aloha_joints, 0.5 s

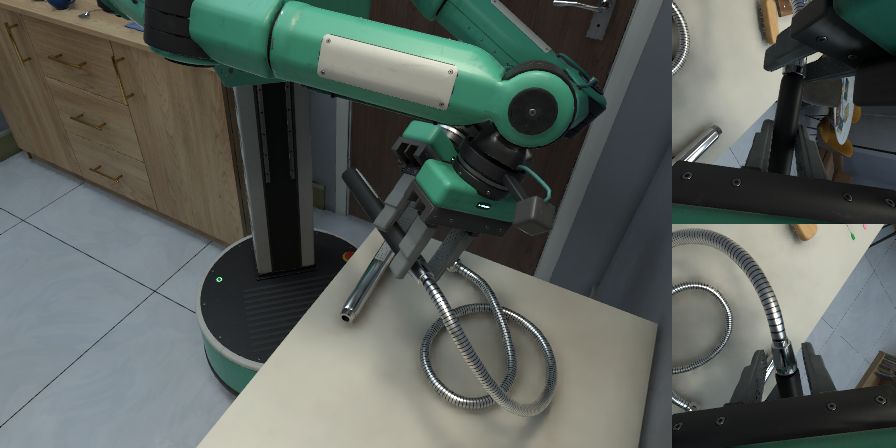R joints 100 -12 -105 44 -88 105 48, 695 53 187, 3 -44 -90, 8 -89 44, 38. L joints 52 38 -49 114 61 -55 78, 623 47 185, 49 -71 -51, 2 -58 81, 23. Torso joints 640. Camera 1063 -138 605, -73 19 -66, 25 97 1
[0.907, 0.656, -0.859, 1.995, 1.071, -0.965, 1.355, 0.21, 1.740, -0.215, -1.828, 0.767, -1.542, 1.839, 0.834, 0.35, 0.640]

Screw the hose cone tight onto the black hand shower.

[0.906, 0.656, -0.859, 1.996, 1.069, -0.963, 1.355, 0.00, 1.736, -0.188, -1.801, 0.791, -1.525, 1.814, 0.838, 0.35, 0.641]
